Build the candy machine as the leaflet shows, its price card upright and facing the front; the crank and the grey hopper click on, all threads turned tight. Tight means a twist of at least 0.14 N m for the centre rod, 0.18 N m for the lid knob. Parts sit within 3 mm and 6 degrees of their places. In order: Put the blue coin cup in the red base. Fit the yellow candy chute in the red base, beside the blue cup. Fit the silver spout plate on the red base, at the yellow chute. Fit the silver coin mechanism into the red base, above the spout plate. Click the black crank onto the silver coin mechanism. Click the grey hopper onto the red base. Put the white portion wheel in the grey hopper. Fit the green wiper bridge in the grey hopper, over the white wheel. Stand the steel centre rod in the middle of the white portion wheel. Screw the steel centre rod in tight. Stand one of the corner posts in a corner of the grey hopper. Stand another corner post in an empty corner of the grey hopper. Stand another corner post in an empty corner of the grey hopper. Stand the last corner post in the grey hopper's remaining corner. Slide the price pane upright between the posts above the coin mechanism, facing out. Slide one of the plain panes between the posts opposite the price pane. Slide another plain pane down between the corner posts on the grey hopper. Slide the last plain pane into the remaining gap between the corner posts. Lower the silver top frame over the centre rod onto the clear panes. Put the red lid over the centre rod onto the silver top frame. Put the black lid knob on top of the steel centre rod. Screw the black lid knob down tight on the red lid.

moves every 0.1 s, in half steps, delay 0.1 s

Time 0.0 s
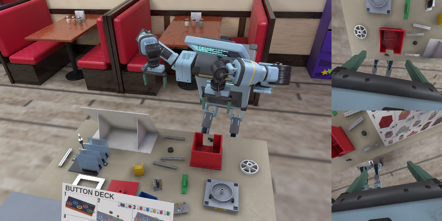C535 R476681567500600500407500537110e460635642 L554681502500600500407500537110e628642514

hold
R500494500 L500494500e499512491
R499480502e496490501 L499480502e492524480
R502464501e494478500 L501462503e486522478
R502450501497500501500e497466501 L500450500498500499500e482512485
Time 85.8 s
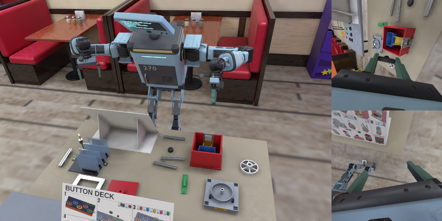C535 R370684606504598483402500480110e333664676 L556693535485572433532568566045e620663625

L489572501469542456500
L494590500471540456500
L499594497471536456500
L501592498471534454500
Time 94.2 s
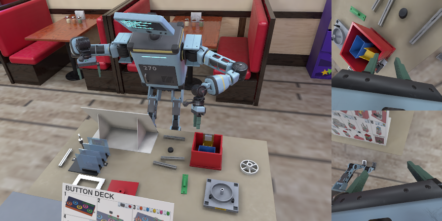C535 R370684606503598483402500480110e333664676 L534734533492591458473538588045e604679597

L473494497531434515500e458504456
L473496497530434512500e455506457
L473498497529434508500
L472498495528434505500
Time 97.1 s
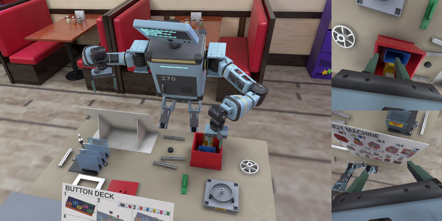C535 R404684563504598483402500479110e366664634 L556732489500600500403500522045e615683538

B527535500
B525533500
B524531501
B522528501
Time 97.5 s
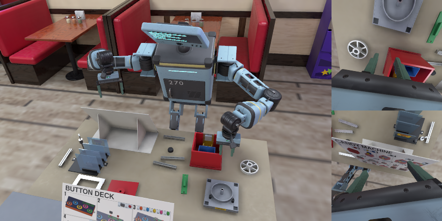C535 R416684548504598483402500479110e378664619 L568732474500600500403500522045e627683523

B519524500
B516520500
B513516500
B510512500
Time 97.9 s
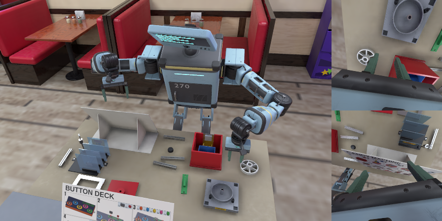C535 R424684538504598483402500479110e386664609 L576733464500600500402500522045e636683513

B506508500
hold
hold
hold
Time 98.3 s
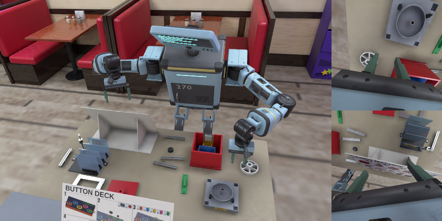C535 R427684535504598483402500479110e389664605 L579733462500600500402500522045e639683509

hold
hold
hold
hold
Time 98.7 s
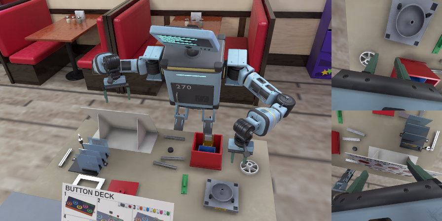C535 R426684536504598483402500479110e389664605 L578733462500600500402500522045e639683509

hold
L492506491
L483512482
L469522466
L459532452
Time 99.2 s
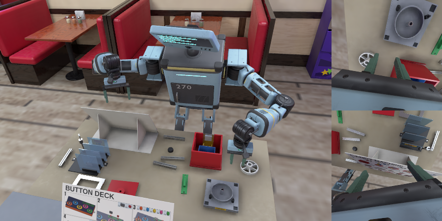C535 R427684536504598483402500479110e389664605 L577734460500600500402500522045e637684508

L447540440
L440544433
L443540436498502499500
L451534445
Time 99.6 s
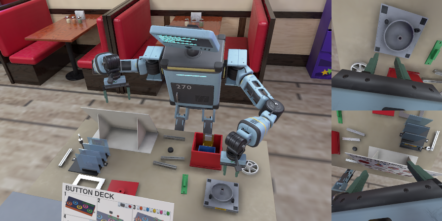C535 R427684536504598483402500479110e389664605 L566742448500600501402500522045e621687502

L465524461
L477516473
L490508486
hold
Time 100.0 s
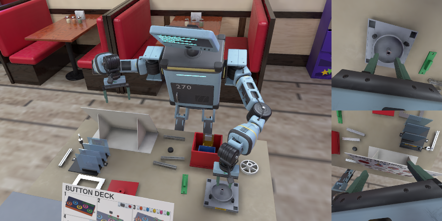C535 R426684536504598483402500479110e389664605 L558747439500600501403500523045e607688499

hold
hold
L498508499
L497518497
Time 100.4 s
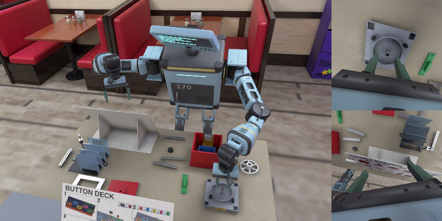C535 R427684536504598483402500479110e389664605 L557748439500600500403500523045e606688499

L497528497
L498532499498500499500
L498534499
L500532500
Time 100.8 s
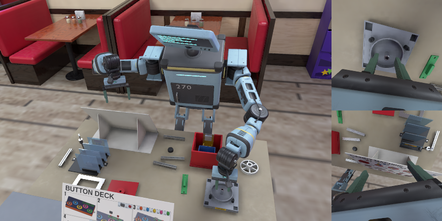C535 R426684536504598483402500479110e389664605 L557753438500600500403500523045e604690499

L500524500
L500516500
hold
L500502500
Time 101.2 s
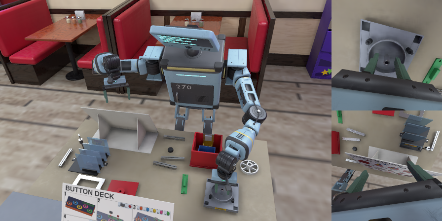C535 R426684536504598483402500479110e389664605 L557758438500600499403500523045e603693500

L500500500500500500460
L500500500500500500460
L500500500500500500464
Le501492498
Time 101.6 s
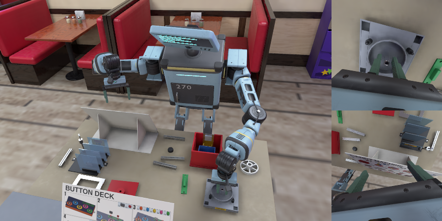C535 R426684536504598483402500479110e389664605 L557759438500600499403500523022e603693500

L500500500
hold
hold
L500494500
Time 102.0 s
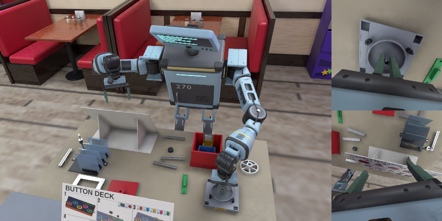C535 R426684536504598483402500479110e389664605 L557759438500600499403500523016e603692500

L500484500
L498472499
L498464499
L500468500
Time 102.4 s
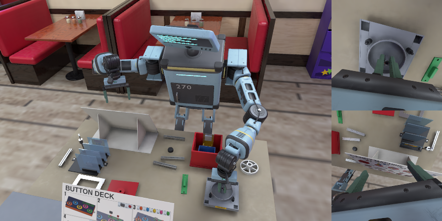C535 R426684536504598483402500479110e389664605 L557755438500600499403500523016e603691499

L500476500
L500488500
hold
L500498500
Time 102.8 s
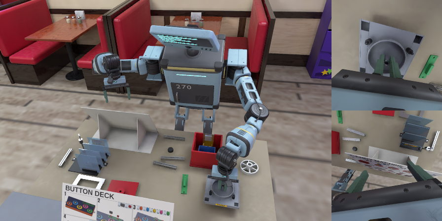C535 R426684536504598483402500479110e389664605 L557751438500600499403500523016e604689499

hold
L500496500500502500500
L500486500500508500500
L500472500500516500500
L500452500500532500500
L500434500500546500500
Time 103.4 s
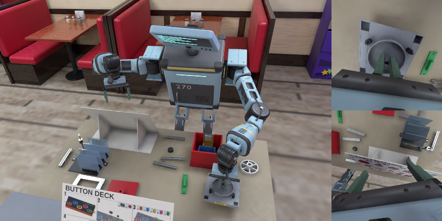C535 R426684536504598483402500479110e389664605 L557747438500600499405500532016e605688499

L500416500500556500500
L497408501500564500500
L492408504501568498500e501450490
L487416508503568499500e496452492
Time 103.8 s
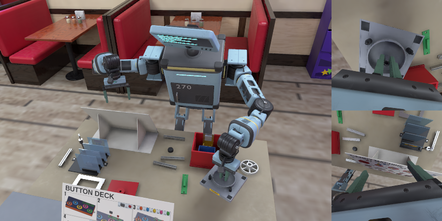C535 R427684536504598483402500479110e389664605 L556730438500600499428500569016e607680497

L471434516502568501500e487464494
L452452524500568500500e482476498
L433474534500570500500e470488496
L423488541500570500500e463496496
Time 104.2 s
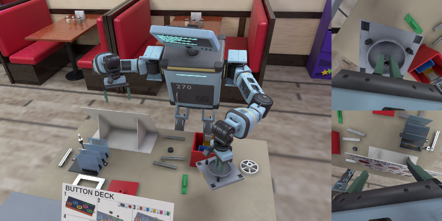C535 R427684536504598483402500479110e389664605 L547717444500600500478500598016e603672495

L420496549500568500500e463498498
L426498555500568500500e467498497
L438498563500568500500
L450498572500568500500
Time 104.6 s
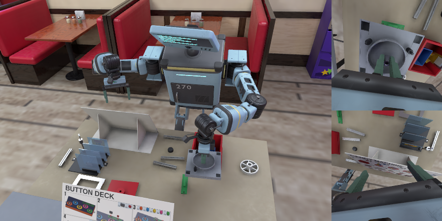C535 R426684536504598483402500479110e389664605 L533717453500600500524500597016e597672495

L463498583500568500500
L471498592502570501500
L479498594502568501500
L482498595503568499500e508500501
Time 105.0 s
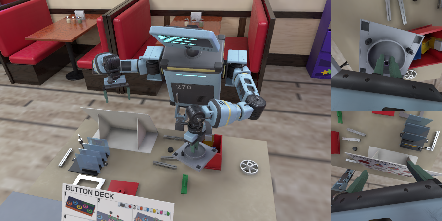C535 R426684536504598483402500479110e389665605 L525716472500600499569501572016e597674495

L482500595501568498500
L482500595500568500500
L483508587502568501500
L487516576502566501500
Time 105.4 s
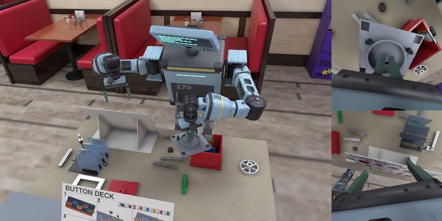C535 R426684536504598483402500479110e389665605 L521717492500600499596500529016e597674495

L488524559502560501500
L492530542500552500500
L495528521500538500500
L499522510500524500500
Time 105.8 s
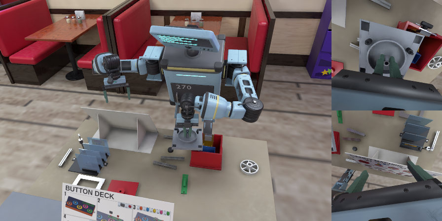C535 R426684536504598483402500479110e389665605 L519723504500600500599500487016e595678496

L501512503500510500500
hold
L500498500500500500500
hold
L500498500
L511498499
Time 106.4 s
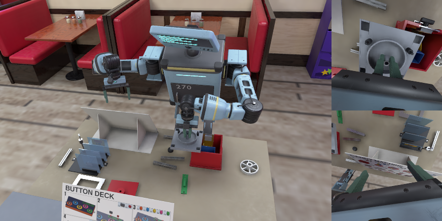C535 R426684536504598483402500479110e389665605 L519725504500600500598500479016e595680496

L523498500
L542498502
L556498504e556494504
L566498505e563494507
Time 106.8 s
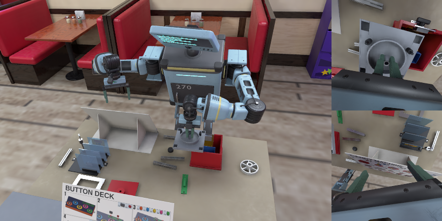C535 R426684536504598483402500479110e389665605 L524725504500600500598500479016e600680496

L568496504500502500500e571496509
L569498502e571500514
L564498503e568498517
L554506504502500501500e556500517
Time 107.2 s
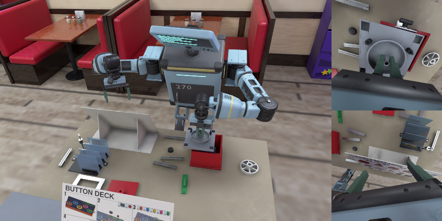C535 R426684536504598482402500479110e389664605 L540725505499600499598500478016e619679499

L539512503
L523516501
L508516501
L500514500
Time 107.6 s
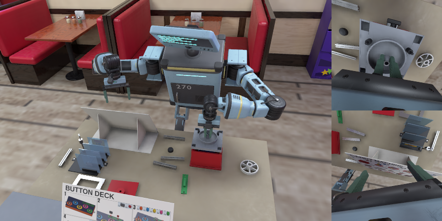C535 R427684536504598483402500479110e389664605 L547728505499600500598501478016e625680501

L498510499
L500510500
L500510500
L500506500
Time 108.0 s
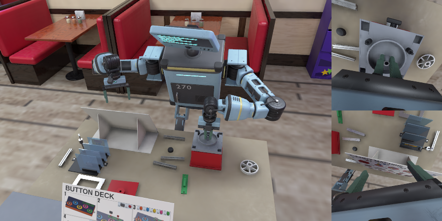C535 R426684536504598483402500479110e389664605 L547731505499600500598501478016e625682502

L500508500
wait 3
L500510500
L500514500
L500518500
L500522500
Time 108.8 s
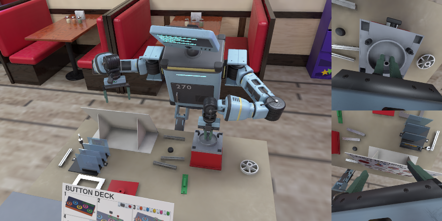C535 R427684536504598483402500479110e389664605 L547731505500600500598500478016e624682502

L500526500
L502526501
L502526501
hold
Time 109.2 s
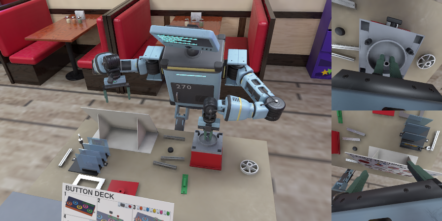C535 R426684536504598482402500479110e389664605 L547732505500600499598500478016e624682502

L501518503502500501500
L501512503
L501504503
L501498503
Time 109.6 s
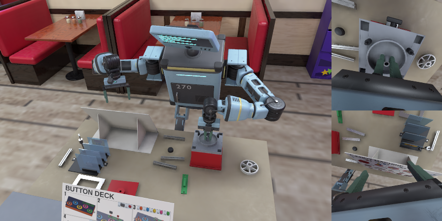C535 R426684536504598483402500479110e389665605 L547732505499600499598500478016e624682502

L501490503
L499486502
L499484502
hold
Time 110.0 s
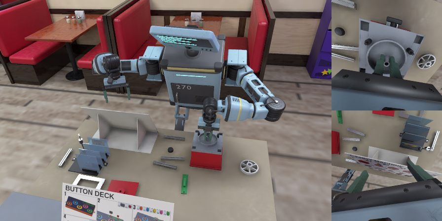C535 R426684535504598483402500479110e389665605 L547732505500600499598500478016e624682502

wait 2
L499488502
L499490502
L499494502
L501496503
L501500503500500500520
hold
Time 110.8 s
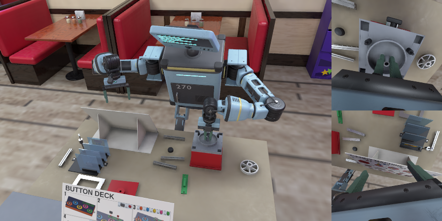C535 R426684536504598483402500479110e389664605 L547732505500600499598500478021e624682502

hold
hold
L501500498
L500490500
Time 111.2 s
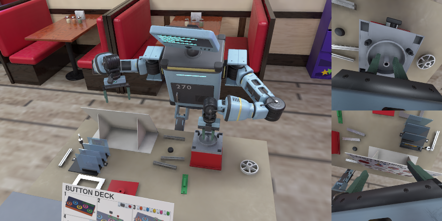C535 R426684536504598483402500479110e389664605 L547732505500600499598500478036e624682502

L500478500
L500464500
L500454500
L500458500
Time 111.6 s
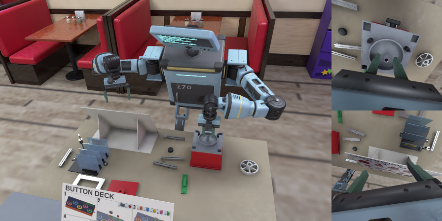C535 R426684536504598483402500479110e389664605 L548726505500600499598500478036e624680501

L500470500
L500486500
L500496500
hold
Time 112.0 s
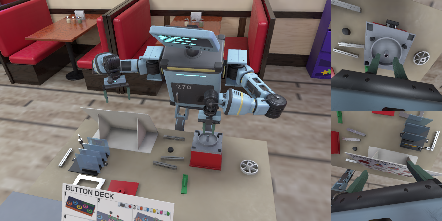C535 R426684536504598483402500479110e389664605 L548720505500600500598500478036e624677501

hold
L505500491500492500503
L512500483502482501505
L523500470502468501500
L532500456500454500500e532494513
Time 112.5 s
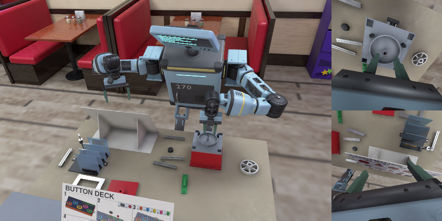C535 R426684536504598483402500479110e389664605 L549720503499600500599501487041e625677501

L542500445500440500500e541488516
L547500438500434500505
L549500436500430500500
L549500436498430499500
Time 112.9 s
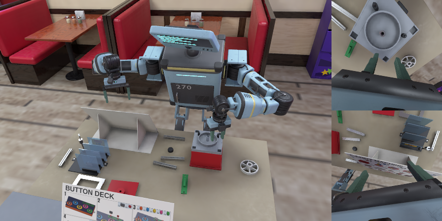C535 R426684536504598483402500479110e389665605 L558720491499600500595501532046e633676504

L550502441501430498500
L553500448501430498505
L560500461500430500500
L565500478498430499500
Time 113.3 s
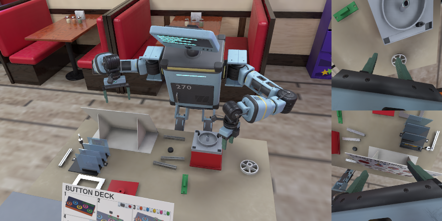C535 R426684536504598483402500479110e389665605 L570720479500600500566500576051e639676508

L569500496498430499500e549490536
L573498508500430500504
L577500516500430500500
L578502520501430498500
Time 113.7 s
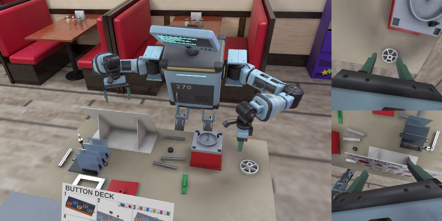C535 R426684536504598483402500479110e389664605 L585720478499600500518501598055e650674516

L572508518501430498500
L563518515502430501500
L546534514502430501500
L531548508501428498500
